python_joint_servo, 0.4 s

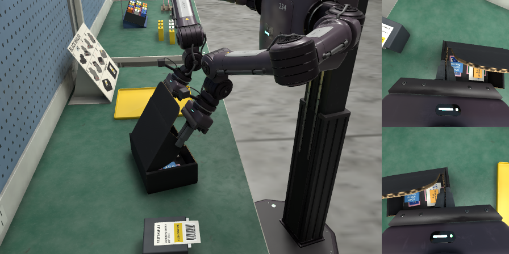R joints 97 34 -116 118 -62 -41 -7, 499 -113 163, 59 -2 -81, -6 -100 -2, 2. L joints 93 37 -112 117 -62 -42 -13, 502 112 165, 59 0 -81, 2 -100 2, 2. Torso joints 796. Base. Camera 792 1043 806, -28 -81 -52, -94 34 -1
right.servo_j([1.694, 0.587, -2.033, 2.057, -1.081, -0.721, -0.116])
right.gripper.move(0.002)
left.servo_j([1.622, 0.638, -1.948, 2.049, -1.088, -0.741, -0.228])
left.gripper.move(0.002)
torso.move(0.796)
base.move(0.000, 0.000, 0.000)

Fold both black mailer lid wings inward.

right.servo_j([1.599, 0.514, -2.215, 2.099, -0.895, -1.166, -0.095])
right.gripper.move(0.000)
left.servo_j([1.583, 0.593, -2.210, 2.115, -0.715, -1.165, -0.329])
left.gripper.move(0.000)
